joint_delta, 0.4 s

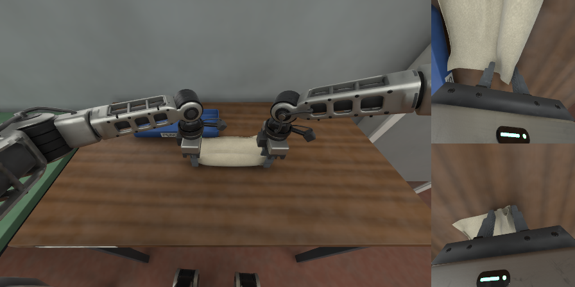R joints 98 32 -122 99 -87 62 -29, 440 -148 875, 0 0 -100, -100 -4 0, 36. L joints 68 28 -82 97 71 -90 -21, 431 87 876, 0 0 -100, -100 -3 0, 36. Torso joints 438. Base. Head 3 49. Camera 118 4 1309, 66 3 -75, 5 -100 0

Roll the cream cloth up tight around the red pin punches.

R500500500500500500500464 L498503502501501504498464 B500500500
